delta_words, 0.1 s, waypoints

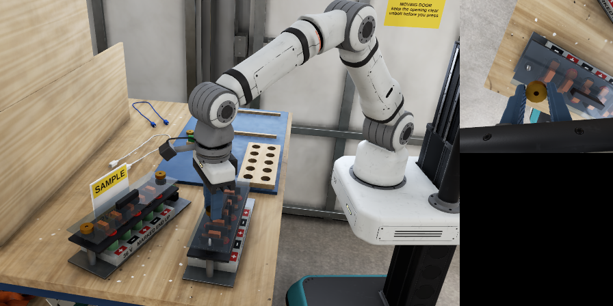R -22 494 692, 0 100 1, -38 -1 92, 27. Camera 667, 1 47 88, 100 -2 0

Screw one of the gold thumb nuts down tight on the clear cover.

R left 6 down 12 near 16 tipnear 1 ccw 3 close 27
